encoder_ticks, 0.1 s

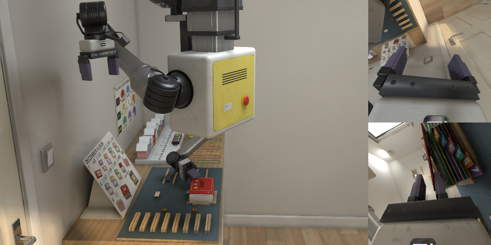R joints 39 35 -91 73 119 -100 147, 255 -206 86, -94 27 -21, 15 -23 -96, 22. L joints 113 -12 46 137 36 101 40, 140 391 671, -3 -1 -100, -1 100 -1, 94. Torso joints 652. Base. Camera -829 1178 855, 61 -74 -27, -78 -63 -3
2494,2451,1017,2876,3404,914,3722,22,3333,1908,2567,3608,2457,3195,2506,94,652,0,0,2048

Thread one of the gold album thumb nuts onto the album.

2506,2449,1021,2836,3405,885,3695,24,3333,1908,2567,3608,2457,3195,2506,94,652,0,0,2048
